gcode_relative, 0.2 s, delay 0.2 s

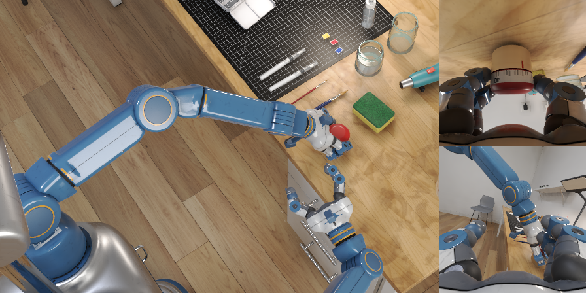R 594 -58 903, 8 97 22, 97 -13 22, 78, tips 0 -51 116, 15 50 118, -15 50 118. L 751 51 804, 63 -21 -75, 30 95 -1, 54, tips 0 39 115, 16 -38 117, -15 -38 117. Camera 139 -582 2451, 19 42 -89, 83 -55 -8

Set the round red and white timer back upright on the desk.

T1 G91 G1 X0.0 Y0.0 Z0.0 A0.0 B0.0 C0.0 S78.5
T2 G91 G1 X0.0 Y0.0 Z0.0 A0.0 B0.0 C0.0 S57.1
T2 M100 (thumb) 0.0 11.9 2.4
T2 M100 (index) 2.6 -11.2 2.1
T2 M100 (middle) -2.2 -9.1 2.0
